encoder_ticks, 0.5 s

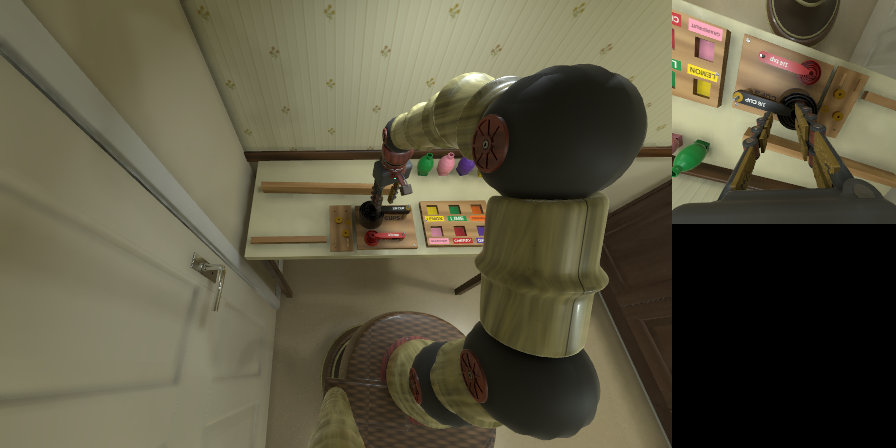R joints -11 5 33 101 -1 41 -15, 517 90 133, 0 -1 -100, -45 89 -1, 37. Torso joints 255. Camera 40 198 866, 46 4 -89, 10 -100 0
1925,2107,2424,3197,2037,2514,1876,37,255

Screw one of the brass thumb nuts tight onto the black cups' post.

1759,2156,2426,3156,2042,2508,1688,37,255
